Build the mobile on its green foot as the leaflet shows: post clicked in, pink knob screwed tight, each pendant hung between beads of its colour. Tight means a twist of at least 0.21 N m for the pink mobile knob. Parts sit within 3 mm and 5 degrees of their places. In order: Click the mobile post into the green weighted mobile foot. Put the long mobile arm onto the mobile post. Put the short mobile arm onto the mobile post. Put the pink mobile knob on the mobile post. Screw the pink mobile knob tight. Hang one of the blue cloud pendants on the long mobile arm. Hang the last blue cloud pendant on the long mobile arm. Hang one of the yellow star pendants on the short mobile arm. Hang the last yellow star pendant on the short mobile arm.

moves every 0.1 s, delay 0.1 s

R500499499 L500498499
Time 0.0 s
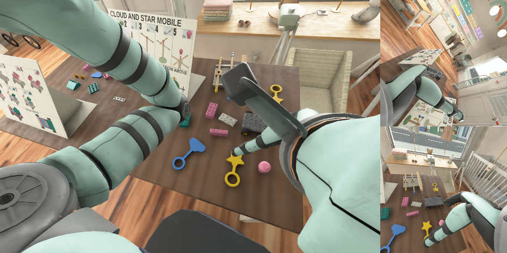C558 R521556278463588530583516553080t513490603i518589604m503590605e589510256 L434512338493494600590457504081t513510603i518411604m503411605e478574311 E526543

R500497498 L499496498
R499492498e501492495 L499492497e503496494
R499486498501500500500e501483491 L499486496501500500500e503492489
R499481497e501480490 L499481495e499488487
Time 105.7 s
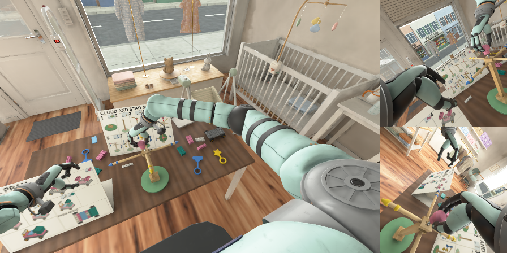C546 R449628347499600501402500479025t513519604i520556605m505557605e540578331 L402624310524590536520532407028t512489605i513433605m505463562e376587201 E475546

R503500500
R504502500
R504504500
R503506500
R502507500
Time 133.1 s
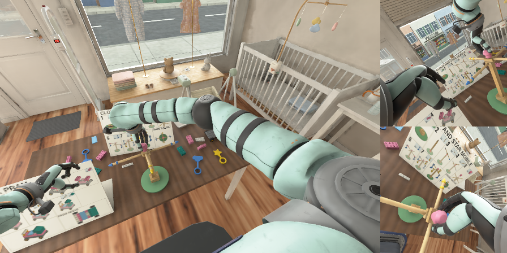C546 R449634349521591466489537592031t512514605i521557606m505559605e515566326 L403624310524590536520532407028t512489605i513433605m505463562e376587201 E475546

R499499496500446500500i500510500m500506500
R501499495500447500500t501498500i499507500
R502499496500446500500t501502500m500503500
R502498496500446500500t501502500
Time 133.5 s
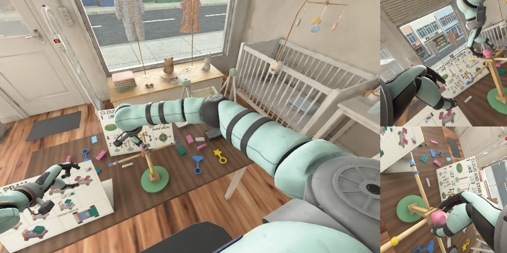C546 R449634349540591494424537554042t512510605i520566606m505565605e522569329 L403624310524590536520532407028t512489605i513433605m505463562e376587201 E475546

R502499495500446501500
R503499496500446500500
R504499496500447500500
R504499496500447500500
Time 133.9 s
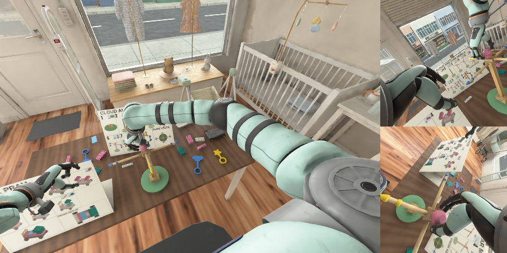C546 R449634348534591523408537490041t513512605i520566606m505566605e526572330 L402624310524590536520532407028t512489605i513433605m505463562e376587201 E475546

R505498498500446500500
R505498498500446500500
R505499498500446500500
R505499499500446500500
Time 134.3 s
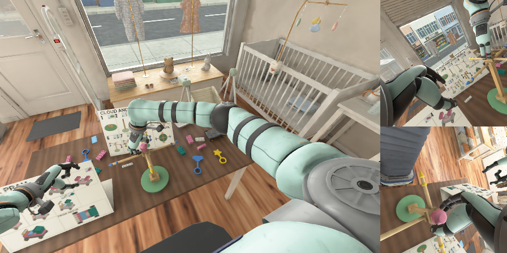C546 R449634347502591541453537420041t513512605i520566606m505566605e525575328 L402624310524590536520532407028t512489605i513433605m505463562e376587201 E475546

R505499501500446500500
R505498502501446500500
R504498501501450500500
R503499500501470500500
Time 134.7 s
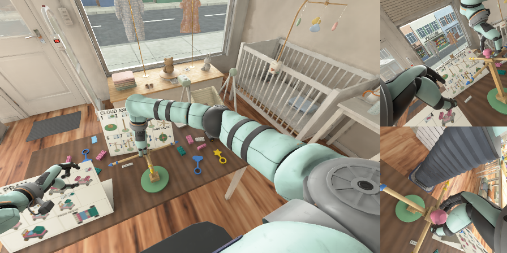C546 R450634348471591529528537411041t513512605i520566606m505566605e518575325 L402624310524590536520532407028t512489605i513433605m505463562e376587201 E475546

R502499500501490500500
R502498500
hold
Rt500503500i500496499m500497500
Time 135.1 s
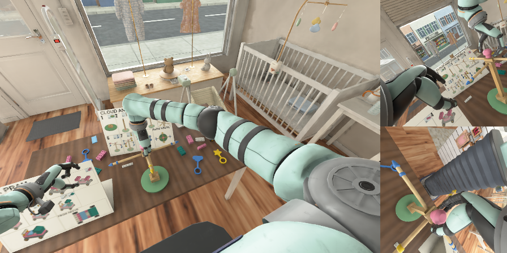C546 R450634348466591523543537418041t513512605i520566606m505566605e517575325 L403624310524590536520532407028t512489605i513433605m505463562e376587201 E475546

Rt500505500i500494499m500495500
Rt500505500i500494500m500495500
Rt500505500i500496500m500495500
Rt500499500i500496500m500495500
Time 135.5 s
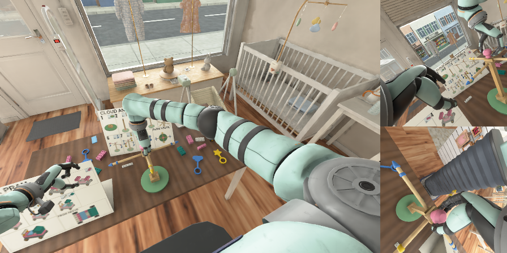C546 R450634348466591524543537418032t513516605i520560605m505561605e517575325 L403624310524590536520532407028t512489605i513433605m505463562e376587201 E475546

Rt500499500i500495500m500495500
Ri501500500m500495500
Rt500504500i500499500m500499500
Rt500509499i500498499m500499499
Rt501511498i499496499m500497498
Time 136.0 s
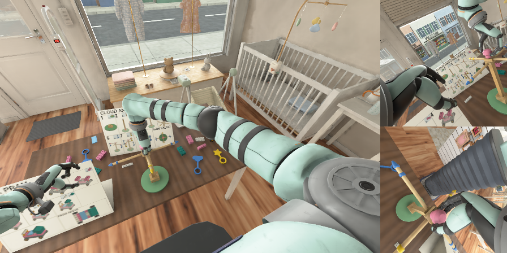C546 R450634348466591524543537418029t513516605i520557605m505558606e517575325 L403624310524590536520532407028t512489605i513433605m505463562e376587201 E475546

R502499499500504500500t501508498
R501498498500523500500t501508498e507498504
R499498497500544500500
R498498497500553500500t501509499i500496499m500496499
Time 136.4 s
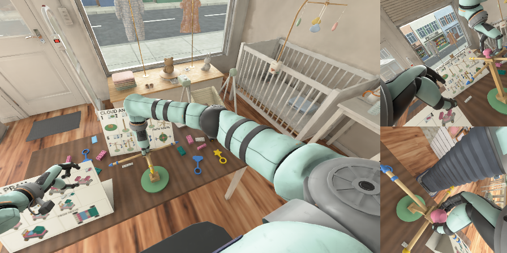C546 R450634348477591534512538408027t513517604i520557605m506558605e521575326 L403624310524590536520532407028t512489605i513433605m505463562e377587201 E475546

R498498497499556500500t501510499i500495499m500495499
R498498498499556501500t501511498
R497498499500555501500t502512498i499495499
R497498500500555500500t502514497i499494499m499493498e504491505
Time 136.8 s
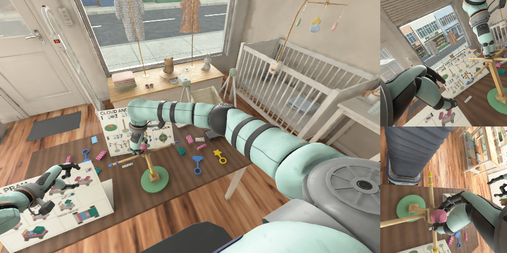C546 R449634348510591540438537431027t512517605i520556605m506557605e526575329 L402624310524590536520532407028t512489605i513433605m505463562e376587201 E475546

R498498501500555500500t503514497
R498498501500555501500
R498497502500555501500
R499497502500555501500
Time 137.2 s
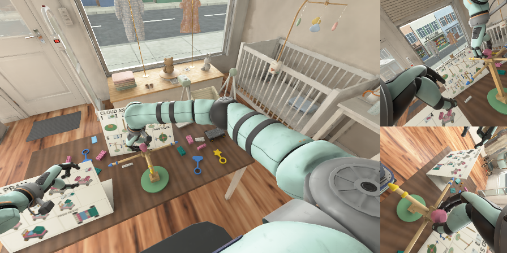C546 R449634348537591518407537501026t512517604i520556605m505557605e525570330 L402624310524590536520532407028t512489605i513433605m505463562e376587201 E475546

R500498502500554500500
R500497503500555500500
R501497503501555500500
R502497502501555500500
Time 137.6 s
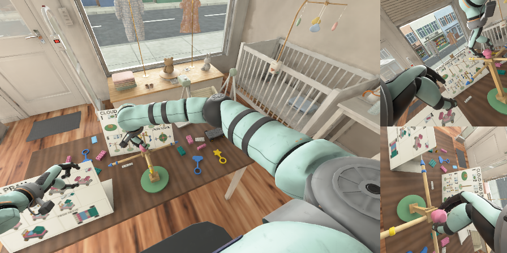C546 R449634349538591485438537570026t512517604i520556605m505557605e519567328 L402624310524590536520532407028t512489605i513433605m505463562e376587201 E475546

R503497502500555500500
R503497502500555500500
R504497501500551499500
R503497500500531499500
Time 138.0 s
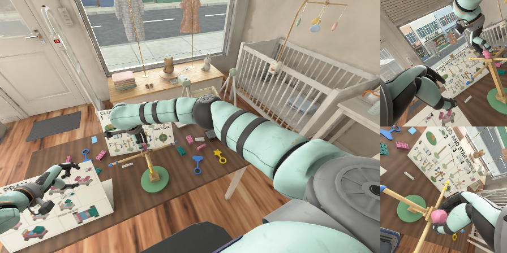C546 R449634349514591462509537592026t512517604i520556605m505557605e512566325 L402624310524590536520532407028t512489605i513433605m505463562e376587201 E475546

R501497500501511499500
hold
hold
R501497500499498501500t503510498i499496499m500495498
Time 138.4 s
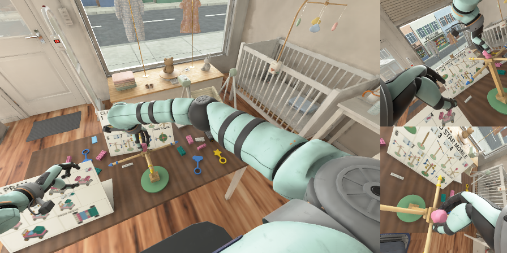C546 R449634349511592461519536591026t511517604i520556605m505557605e510566324 L402624310524590536520532407028t512489605i513433605m505463562e376587201 E475546

R501497500499497501500t501503500i500499500m500498500
R501497500499496501500t500499500i500501500m500501500
R500497500499491502500t500499500i500501500
R499498499500473500500t500499500i500502500m500502500e505499503
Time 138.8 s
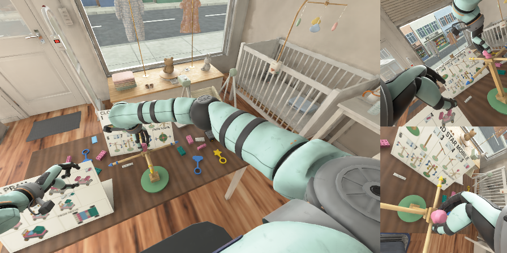C546 R449634349512591461511538592030t511515605i520557606m505558606e513566325 L402624310524590536520532407028t512489605i513433605m505463562e376587201 E475546

R499498498501455498500t500498500i500502500m500502500
R499498497501448499500t500495500i500507500m500507500
R499499496501447500500t501495500i500508500
R500499496500447501500t501498500
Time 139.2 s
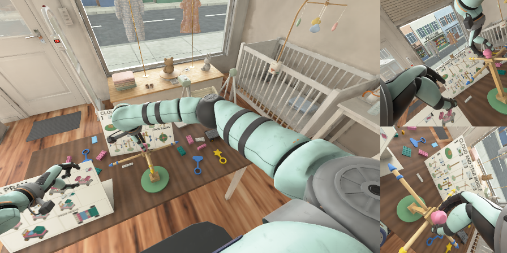C546 R449634349536591482445537575040t512511605i520563606m505564606e518567328 L403624310524590536520532407028t512489605i513433605m505463562e376587201 E475546

R501499496500448500500t501501500e515505505
R501499495500447500500e513505504
R502499495499447500500e512506503
R503499496500448500500t500501500
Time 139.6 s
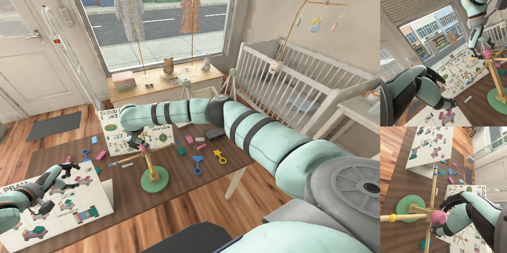C546 R449634348538591514408537512041t512512605i520566606m505566606e524570330 L402624310524590536520532407028t512489605i513433605m505463562e376587201 E475546

R504498496500447500500
R505498496500447500500
R505499497500447500500
R505499498500447500500
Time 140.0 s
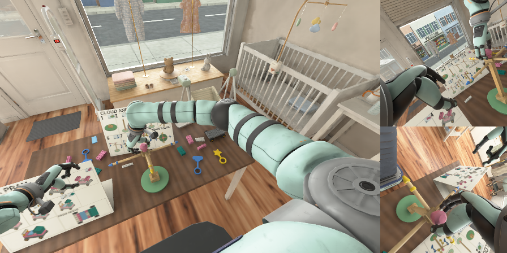C546 R449634348516591538428537441041t512512605i520566606m505566606e527573330 L402624310524590536520532407028t512489605i513433605m505463562e376587201 E475546

R505499499500447500500
R505499499500447500500
R505498500500447500500
R505498501500447500500
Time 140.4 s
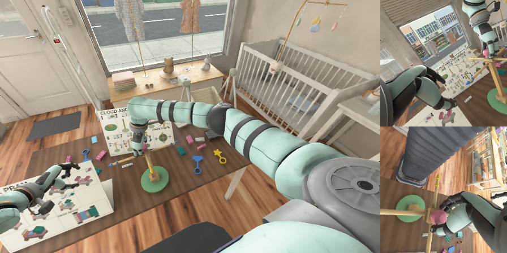C546 R450634348483591537494537407041t513512605i520566606m505566606e522575327 L402624310524590536520532407028t512489605i513433605m505463562e376587201 E475546

R505499501501451500500
R503499501501470500500
R502498500500490500500
hold
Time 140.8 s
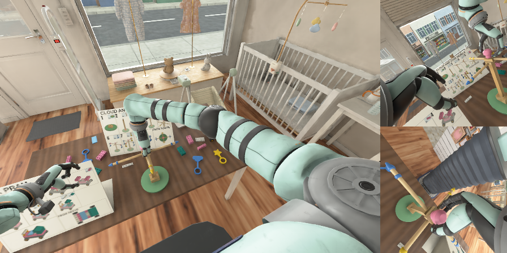C546 R450634348468591525537536415041t513512605i520566606m505566606e518575325 L403624310524590536520532407028t512489605i513433605m505463562e376587201 E475546

hold
Rt500503500i500496500m500496500
Rt500505500i500494500m500494500
Rt500505500i500494500m500494500
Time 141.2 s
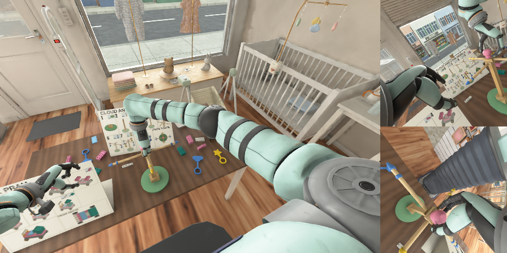C546 R450634348468591525537537415035t513514605i520563606m505562606e518575325 L403624310524590536520532407028t512489605i513433605m505463562e376587201 E475546

Rt500505500i500494500m500494500
Rt500499500i500494500m500494500
Ri500494500m500494500
Rm500499499
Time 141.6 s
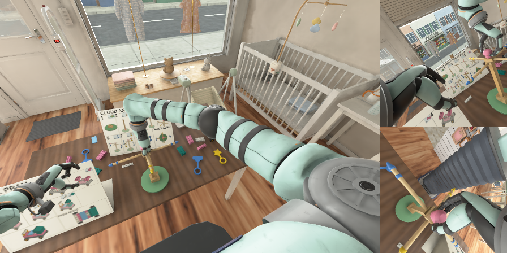C546 R450634348468591525537537415029t513514605i520556606m505557606e518575325 L403624310524590536520532407028t512489605i513433605m505463562e376587201 E475546

Rt500508499i499498499m500498498
Rt501514498i499497499m500496498
Rt501516497i499495498m500494498
R501498499501504500500i499494498m500493498
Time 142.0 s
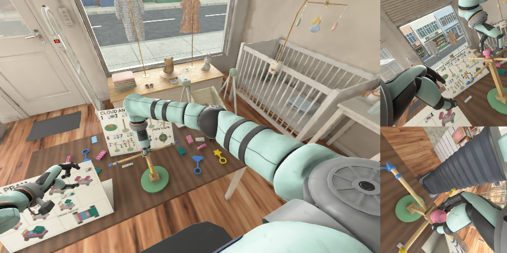C546 R450634348468591525537537415026t513517605i520556606m505557605e518575325 L403624310524590536520532407028t512489605i513433605m505463562e376587201 E475546

R500498498501523500500i499493498m500492498
R499498497500544500500
R499498497499553500500e517499507
R498498498500555500500
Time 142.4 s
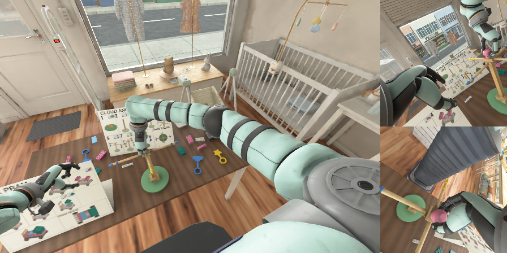C546 R450634348487591539486537408026t512517605i520555605m505556606e523575327 L403624310524590536519532407028t512489605i513433605m505463562e376587201 E475546

R497498499500555500500
R497498500500555501500
R498497500500555501500
R498497501500554501500
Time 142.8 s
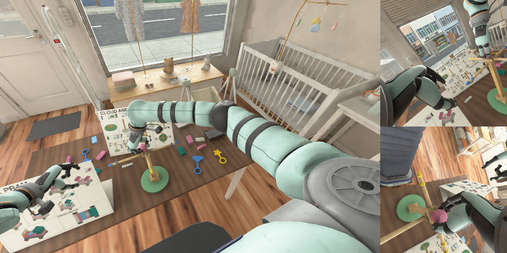C546 R449634348521591535421537451026t512517605i520555605m505556606e526573330 L402624310524590536520532407028t512489605i513433605m505463562e376587201 E475546

R498498502500554501500
R499498502499555500500
R500497502499555500500
R500497503500555500500
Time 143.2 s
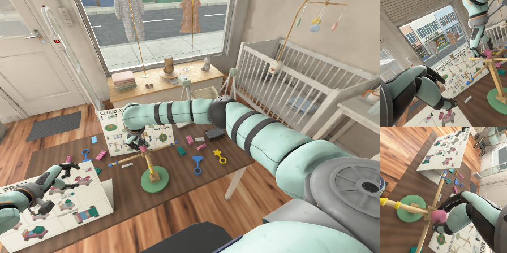C546 R449635348539591511409537516025t512517604i520555605m505556606e524570330 L402624310524590536520532407028t512489605i513433605m505463562e376587201 E475546

R501497503501555500500e483489496
R502497503501555500500
R503497503500555500500t504514497
R503497502500555499500
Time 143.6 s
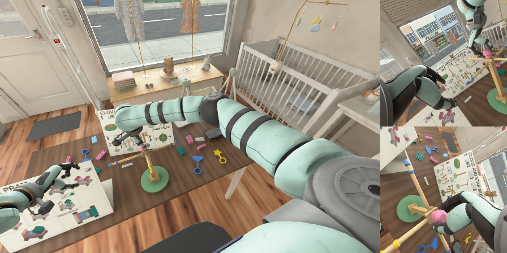C546 R449634349531591475460537584025t511517604i520555605m505556606e516566328 L402624310524590536520532407028t512489605i513433605m505463562e376587201 E475546

R504497502500555499500
R504497501500551499500
R503497500501532499500
hold
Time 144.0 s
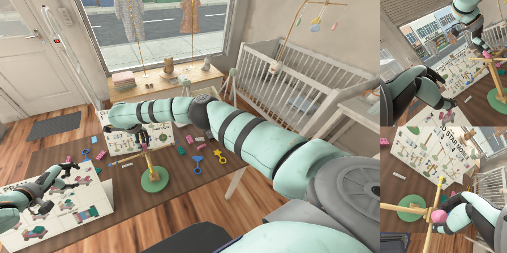C546 R449634349509591460523537590025t512517604i520555605m505556606e510565324 L402624310524590536520532407028t512489605i513433605m505463562e376587201 E475546

R501497500500501500500
hold
Rt503510498i499495499m500495498
R501497500499499500500t501504500i500498500m500498500
R501497500499498501500t500499500i500501500m500501500
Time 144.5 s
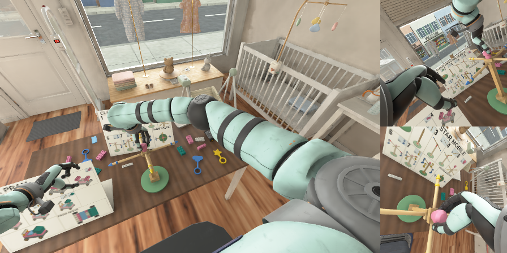C546 R449634349508591460524537590026t512517605i520556606m505556606e510565324 L402624310524590536520532407028t512489605i513433605m505463562e376587201 E475546

R501497500500496502500t500499500i500501500m500501500
R501498499500491502500t500499500i500502500m500502500
R500498498500473499500t500498500i500502500m500502500
R499498498501454498500t501495500i500507500m500507499
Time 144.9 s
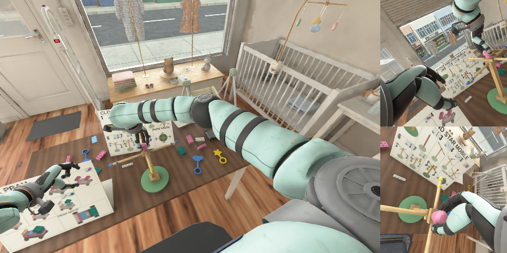C546 R449634349515592463504537593031t511514605i520558606m505559607e513565326 L403624310524590536520532407028t512489605i513433605m505463562e376587201 E475546

R499498497501447499500t501495500i500508500m500508499e512502506
R499499496500446499500t501498500m500506499
R500499496500446500500t501501500
R500499496500446501500
